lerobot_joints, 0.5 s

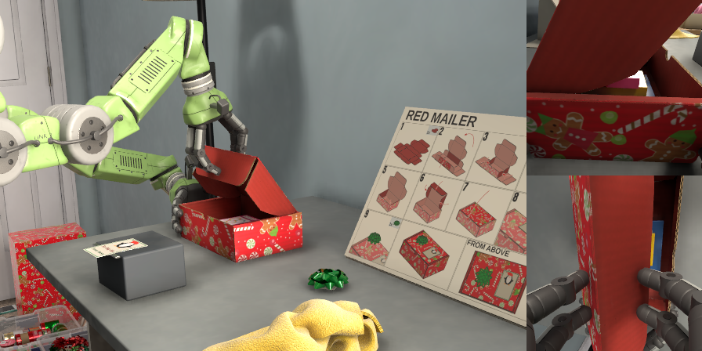R joints -24 9 69 46 47 -139 -108, 584 -3 927, 28 1 -96, -96 -4 -28, 41, tips 18 -29 147, 18 28 147, -18 28 147, -18 -29 147. L joints 15 27 29 16 114 -120 21, 597 88 797, 5 -97 -24, -100 -5 0, 126, tips 19 82 141, 18 -81 141, -18 -81 142, -18 82 141. Torso joints 608. Base. Camera -38 -1281 1169, 48 86 -19, 87 -49 -5
{"right_j1.pos": -24.0, "right_j2.pos": 8.7, "right_j3.pos": 69.2, "right_j4.pos": 46.2, "right_j5.pos": 47.1, "right_j6.pos": -139.4, "right_j7.pos": -107.5, "right_grip.pos": 33, "right_thumb_x.pos": 18.1, "right_thumb_y.pos": -28.9, "right_thumb_z.pos": 146.7, "right_index_x.pos": 18.4, "right_index_y.pos": 28.5, "right_index_z.pos": 146.8, "right_middle_x.pos": -18.4, "right_middle_y.pos": 28.5, "right_middle_z.pos": 146.5, "right_ring_x.pos": -18.4, "right_ring_y.pos": -29.1, "right_ring_z.pos": 146.8, "left_j1.pos": 14.9, "left_j2.pos": 27.4, "left_j3.pos": 29.4, "left_j4.pos": 16.3, "left_j5.pos": 113.9, "left_j6.pos": -119.7, "left_j7.pos": 21.4, "left_grip.pos": 100, "left_thumb_x.pos": 18.5, "left_thumb_y.pos": 81.8, "left_thumb_z.pos": 140.5, "left_index_x.pos": 18.4, "left_index_y.pos": -81.4, "left_index_z.pos": 140.8, "left_middle_x.pos": -18.4, "left_middle_y.pos": -81.0, "left_middle_z.pos": 141.7, "left_ring_x.pos": -18.4, "left_ring_y.pos": 82.0, "left_ring_z.pos": 141.1, "t1.pos": 607.7, "forward.pos": 0.0, "left.pos": 0.0, "turn_left.pos": 0.0}

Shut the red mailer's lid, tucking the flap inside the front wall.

{"right_j1.pos": -23.7, "right_j2.pos": 7.5, "right_j3.pos": 68.2, "right_j4.pos": 45.5, "right_j5.pos": 47.6, "right_j6.pos": -138.6, "right_j7.pos": -107.8, "right_grip.pos": 34, "right_thumb_x.pos": 18.1, "right_thumb_y.pos": -29.9, "right_thumb_z.pos": 146.7, "right_index_x.pos": 18.4, "right_index_y.pos": 29.4, "right_index_z.pos": 146.8, "right_middle_x.pos": -18.4, "right_middle_y.pos": 29.5, "right_middle_z.pos": 146.5, "right_ring_x.pos": -18.4, "right_ring_y.pos": -30.1, "right_ring_z.pos": 146.8, "left_j1.pos": 14.9, "left_j2.pos": 27.1, "left_j3.pos": 29.6, "left_j4.pos": 16.4, "left_j5.pos": 113.9, "left_j6.pos": -119.8, "left_j7.pos": 21.5, "left_grip.pos": 100, "left_thumb_x.pos": 18.6, "left_thumb_y.pos": 68.8, "left_thumb_z.pos": 145.6, "left_index_x.pos": 18.4, "left_index_y.pos": -53.2, "left_index_z.pos": 149.9, "left_middle_x.pos": -18.4, "left_middle_y.pos": -48.0, "left_middle_z.pos": 149.6, "left_ring_x.pos": -18.4, "left_ring_y.pos": 48.7, "left_ring_z.pos": 150.7, "t1.pos": 607.8, "forward.pos": 0.0, "left.pos": -0.2, "turn_left.pos": 0.0}
